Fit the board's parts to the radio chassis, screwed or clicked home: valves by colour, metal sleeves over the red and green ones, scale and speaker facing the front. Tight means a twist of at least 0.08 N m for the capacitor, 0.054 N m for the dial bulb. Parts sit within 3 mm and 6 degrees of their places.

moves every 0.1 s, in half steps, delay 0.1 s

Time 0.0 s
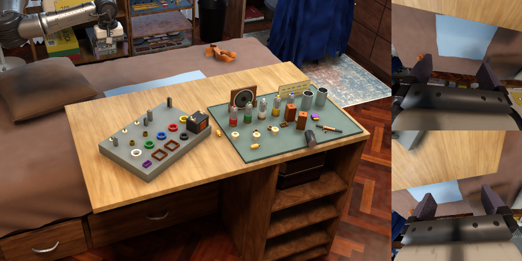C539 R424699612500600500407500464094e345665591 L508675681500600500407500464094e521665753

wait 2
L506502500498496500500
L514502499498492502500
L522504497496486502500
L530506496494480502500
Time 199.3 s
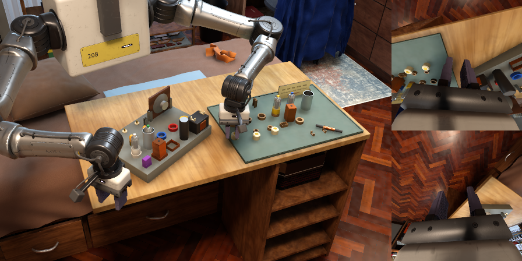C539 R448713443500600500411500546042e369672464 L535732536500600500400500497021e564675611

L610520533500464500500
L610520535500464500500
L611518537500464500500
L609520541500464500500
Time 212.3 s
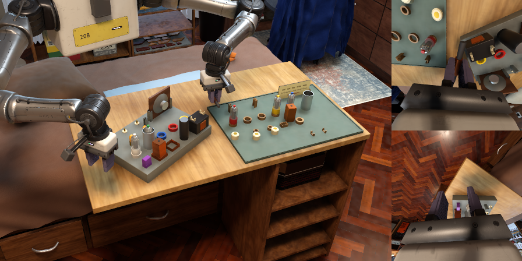C539 R435713477500600500411500546042e356672498 L518722572500600500403500475012e552672647

L479500489500540502500
L479500491500538502500
L479500491500538500500
L479498491500540500500
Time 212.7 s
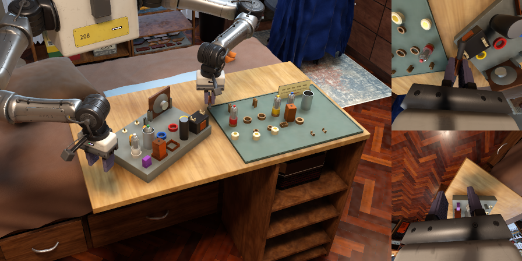C539 R435713477500600500411500546042e356672498 L513722570500600500400500503012e552672643

L481500491500540500500
L483500491500540500500
L484502493500540500500
L486502493500538500500
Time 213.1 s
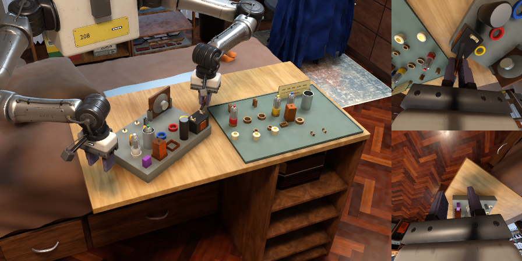C539 R435713477500600500411500546042e356672498 L510722569500600500405500532012e551672639

L490502495500538500500
L490504495500538500500
L486510493500534500500
L479520489500526500500
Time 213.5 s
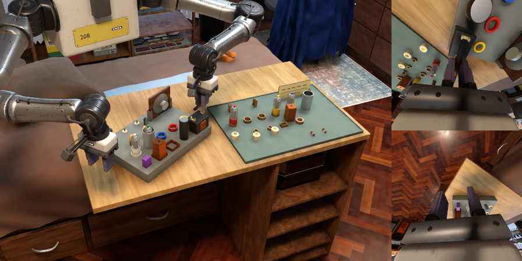C539 R435713477500600500411500546042e356672498 L507723567500600500417500556012e551673637

L481532491500516500500e493510480
L486540495
L494528498
hold
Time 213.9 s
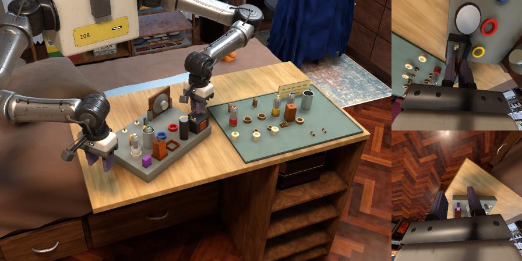C539 R435713477500600500411500546042e356672498 L504729566500600500423500564012e549675633

hold
hold
hold
L500508500
L502516500
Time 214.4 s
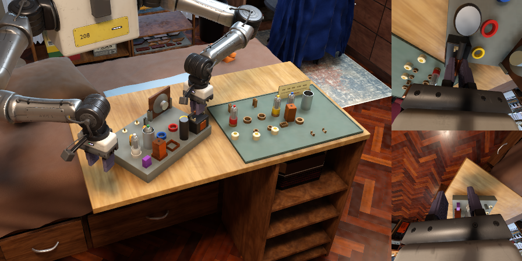C539 R435713477500600500411500546042e356672498 L504730566500600500423500564012e549676633

L500520500
L500518500
L500518500
L500516500
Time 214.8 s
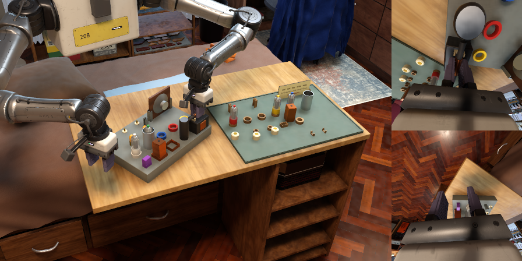C539 R435713477500600500411500546042e356672498 L504734566500600500423500564012e549677633

L500514500
L500518500
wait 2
L498510500
L498504500500500500511
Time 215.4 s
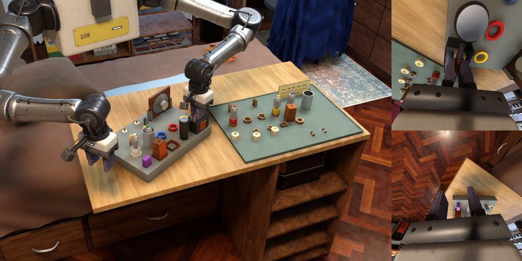C539 R435713477500600500411500546042e356672498 L504735566500600500423500564012e548678633

hold
hold
hold
hold
hold
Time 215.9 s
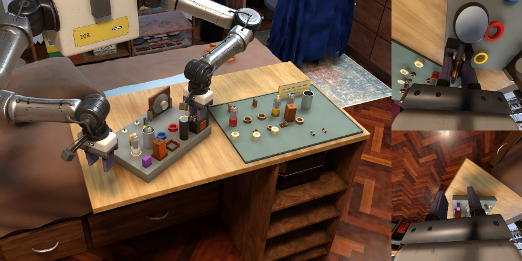C539 R435713477500600500411500546042e356672498 L504736566500600500423500564023e548679633

hold
hold
L500480500500502500500
L502460500500506500517
L510450499500518500500
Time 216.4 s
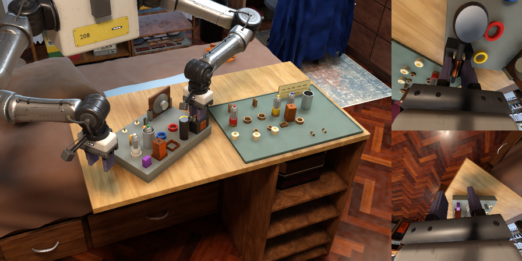C539 R435713477500600500411500546042e356672498 L503734566500600500423500564023e548678633

L518454501500528500500
L526468502500534500500
L532486502500534500500
L536502504500536500500
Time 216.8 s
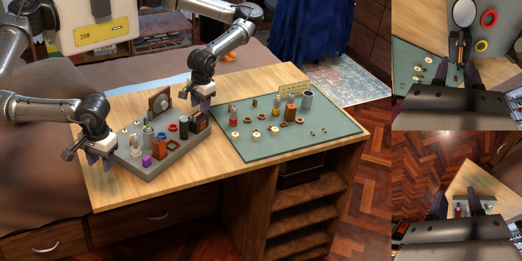C539 R435713477500600500411500546042e356672498 L507725566500600500435500576039e550673635

L540510503500538500500
L548516503500538500500
L556520505500538500500
L560522504500538500500e505490524
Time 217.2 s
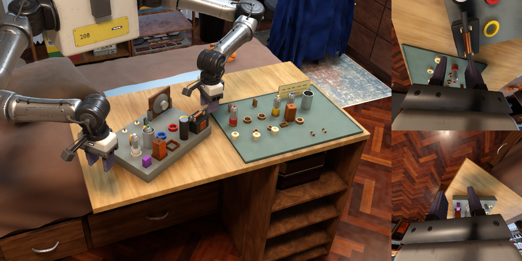C539 R435713477500600500411500546042e356672498 L515727567500600500458500591040e551672639

L560522504500538500500
L560520504500538498500
L559522506500538498500
L556522505500538500500
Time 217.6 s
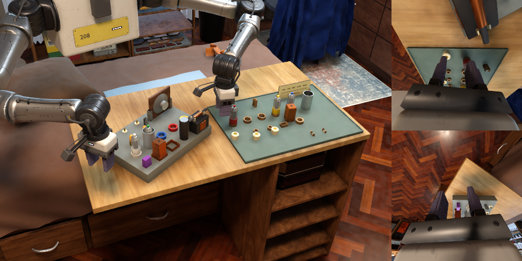C539 R435713477500600500411500546042e356672498 L528731567500600500483500599040e552670644

L559522506500540500500
L560522504500540500500
L560522504500538500500
L558520504500538500500
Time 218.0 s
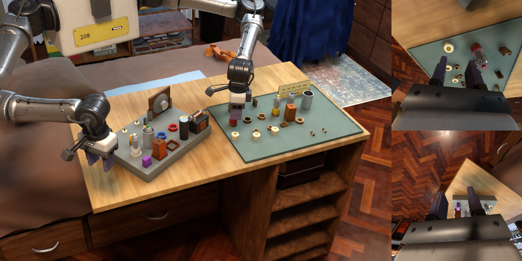C539 R435713477500600500411500546042e356672498 L540736568500600500511500599040e552671647

L558520504498538500500
L558522504498538500500
L560522504500538500500
L558520504500540498500
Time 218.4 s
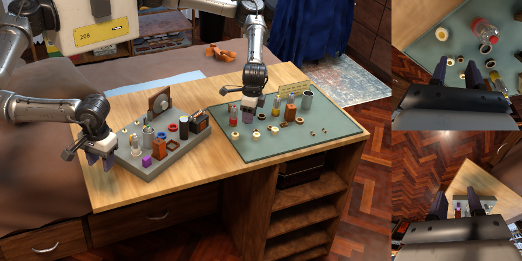C539 R435713477500600500411500546042e356672498 L552740569499600500537500593040e552672648

L556520505500540498500
L548518505500538500500
L544516503500538500500e499498490
L550520503500538500500
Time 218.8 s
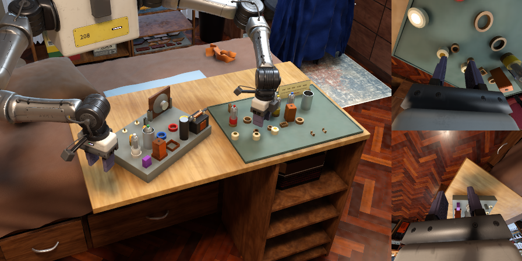C539 R435713477500600500411500546042e356672498 L563744570500600500561500579040e552673647

L560524504500534498500
L552524505500526500500
L534514502498518500500
L516508501500512500500
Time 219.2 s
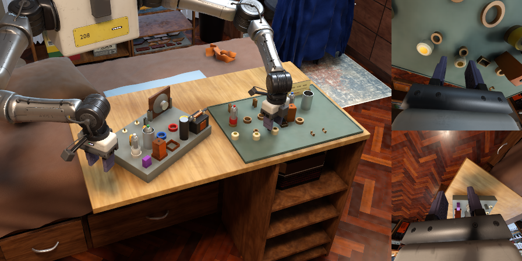C539 R435713477500600500411500546042e356672498 L574749571500600500578500562040e551674644

L506502502500504498500
hold
hold
L500516498
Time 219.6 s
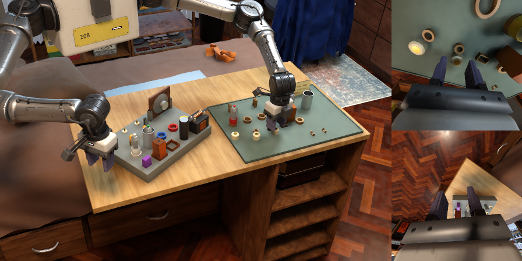C539 R435713477500600500411500546042e356672498 L576750571500600500581500559040e551675643

L498532496
L498536496
L498526498
L500516500
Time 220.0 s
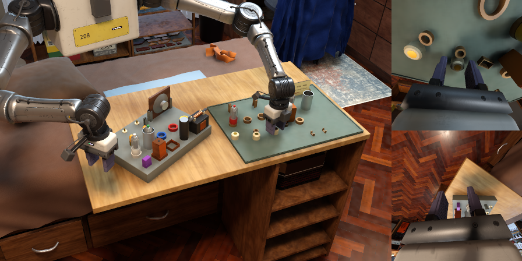C539 R435713477500600500411500546042e356672498 L576754570500600500581500559040e550677641

hold
hold
L500498500500500500460
hold
hold
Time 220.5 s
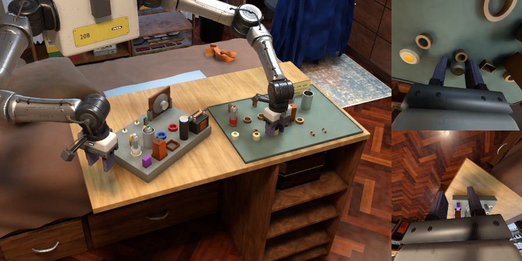C539 R435713477500600500411500546042e356672498 L576757570500600500581500559040e550678641

hold
hold
hold
hold
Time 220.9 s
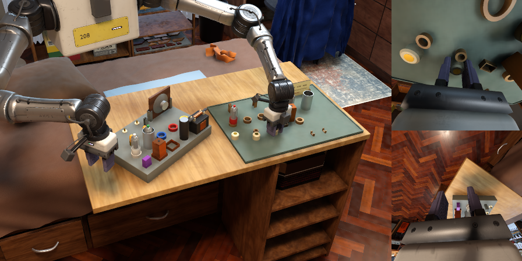C539 R435713477500600500411500546042e356672498 L576756570500600500581500559027e550678641

hold
L500478500
L500452500500496500500
L498420500500492500500
L490404499500488502500e512452525
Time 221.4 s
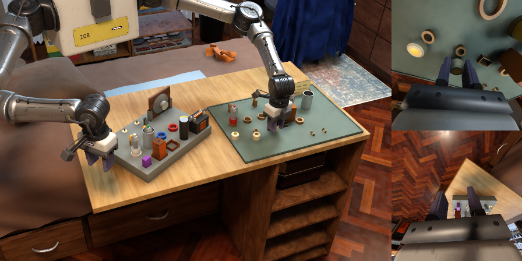C539 R435713477500600500411500546042e356672498 L576750570500600500580500560027e551676642

L470400498500486502500
L446410499500484500500
L420434501502480500500
L402458500502476502500
